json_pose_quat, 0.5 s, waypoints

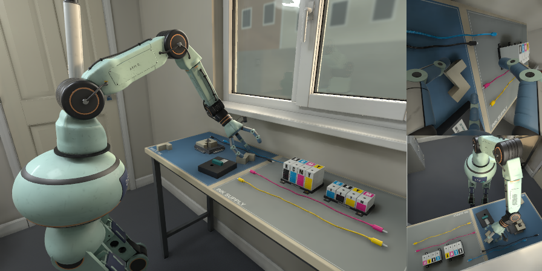R 618 94 70, 49 -50 -71, -35 -86 37, 100, tips 0 -58 147, 50 29 147, -50 29 147. Base. Camera 154 -797 458, 25 92 -31, 96 -28 -3
{"arm": {"position": [0.618, 0.094, 0.070], "rotation": [0.238, 0.918, -0.115, 0.297], "gripper": 0.100, "thumb": [0.000, -0.058, 0.147], "index": [0.050, 0.029, 0.147], "middle": [-0.050, 0.029, 0.147]}, "base": [0.000, 0.000, 0.000]}

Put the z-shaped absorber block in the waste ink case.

{"arm": {"position": [0.617, 0.092, 0.047], "index": [0.051, 0.030, 0.147]}}
